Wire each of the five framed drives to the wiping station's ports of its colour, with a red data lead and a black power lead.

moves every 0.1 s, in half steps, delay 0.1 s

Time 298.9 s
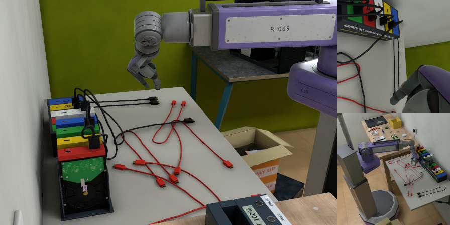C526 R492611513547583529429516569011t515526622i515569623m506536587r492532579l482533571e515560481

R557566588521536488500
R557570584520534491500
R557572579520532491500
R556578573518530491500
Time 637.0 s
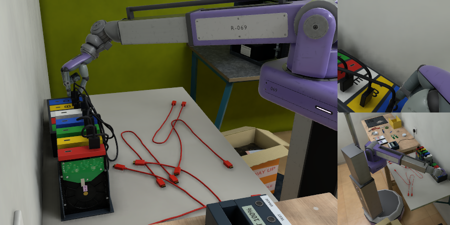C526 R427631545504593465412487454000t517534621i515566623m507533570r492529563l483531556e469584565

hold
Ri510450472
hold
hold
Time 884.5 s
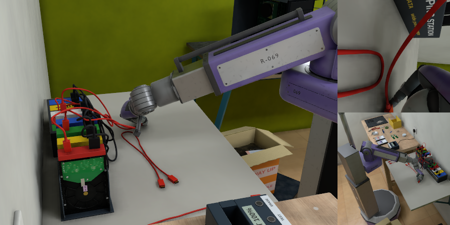C526 R481654538540570559414505552000t515536622i515564622m506537587r491531578l482532571e509604494

Rt502511495i502489498m500498496r500499496l502499496
Rt501512495i502486497m500498496
Rt501510496i502487497m500498496r500499496l502500496
R502500499t501512496i502486497m500498496r500499496l502500496
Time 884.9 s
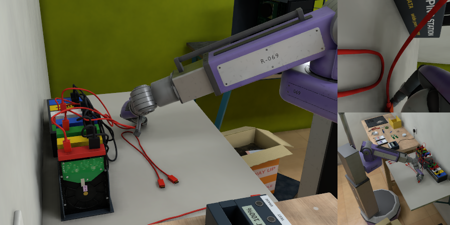C526 R481654538540570559414505552000t515539621i515564622m506535584r492531576l482531568e509604494

R502494499m501499496r500499496l501499496
R503484501i502485496m501499496r500499496l501499496
R503476501t501509497i501491498m500499496r500499496l501499496
R500466500t501506498i501496499m500499496r500499496
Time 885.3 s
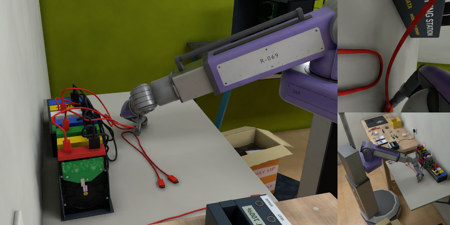C526 R481653538540570559414505552000t515538622i516562622m507534580r492530572l484530563e509603494

R500456500m500499496r500499496l500501499
R500460500m500500496r500500497
Rt500505498m500500498
R500494500
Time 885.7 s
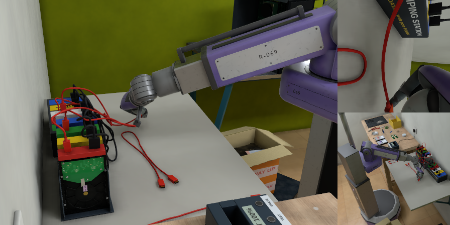C526 R481645538540570559414505552000t515538622i516564622m507533574r492528568l483530559e510597494

hold
hold
hold
hold
hold
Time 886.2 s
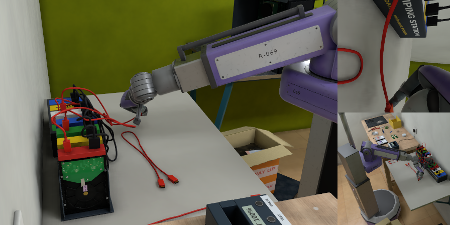C526 R481645538540570559414505552000t515538621i516564622m507533574r492529568l483531559e510596494

R500500500
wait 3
R492470502490494502500t502506498i501493499r500501498
R482438504478488506500m500500499
R470410507466482507500r500500497
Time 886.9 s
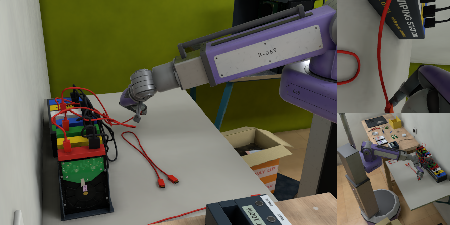C526 R481644538539571558414506551000t515538621i516564622m507533574r492529567l483531559e510595495

R462400509456478510500t501508498i501492498l501500500
R452396505448472511500t501509497i501492498m500500499r499500497
R445398501442470514500t501511497i501490498m500500498r499500497l500500499
R434408496441468515500t501512495i501488497
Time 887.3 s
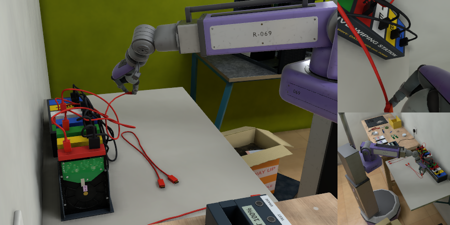C526 R472623538525590537406513532000t515538622i516563622m507533572r492529566l483531558e511573506

R427420490439468516500t501514495i501485496r500500497
R417436484439468516500t502515494i502483496m500500499
R410448478439468516500t502517493i503482495
R402464471439468516500l501500500
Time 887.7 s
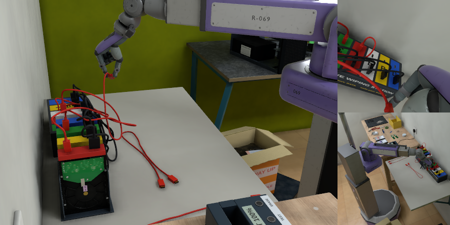C526 R456609535511599502401511506000t515538622i516562622m507533571r492529564l483531557e504557525

R396480467439468516500
R394504462440470513500
R397526460443472511500
R407554457452476511500
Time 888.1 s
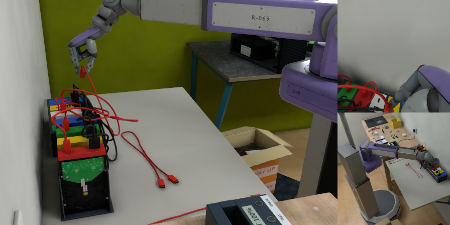C526 R436606527506594465402499482000t515538622i516562622m507533570r492529564l483531556e486558541

R424574461464482508500
R447582467478490504500
R469580477
R487568486
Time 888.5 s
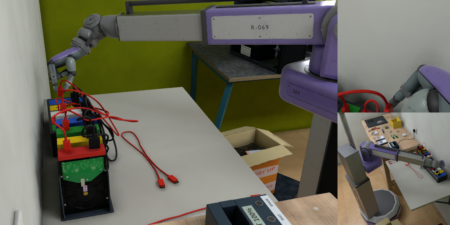C526 R422619520506584447404489472000t515538622i516562622m507533570r492529564l483531556e468576547

R497554495500500500500
R501530497t502512495i501489497m500500499
Rt502507498i501493499
Rt501510497m500499500
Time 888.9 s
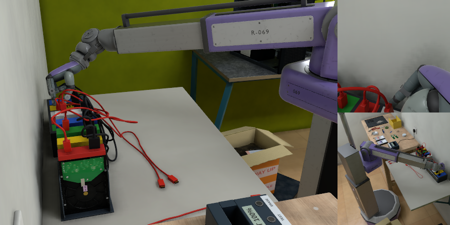C526 R421628519506584446404489472000t515538622i516563622m507533570r492529564l483531556e466586547

Rl501500501
Rm500500501
hold
R502500499497500499500
